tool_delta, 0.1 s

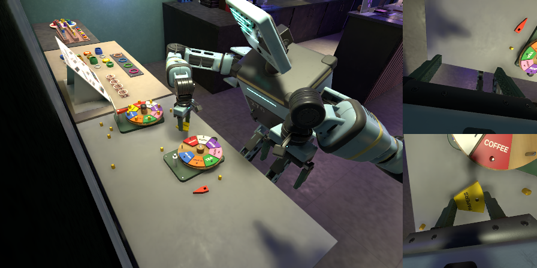R -52 672 841, 0 100 0, -44 0 -90, 55. L 243 475 409, 0 100 0, -58 0 82, 110. Base. Camera 740, 3 65 76, 100 -5 0

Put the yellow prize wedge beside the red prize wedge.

R508513496500500519489 L500500500 B500500500
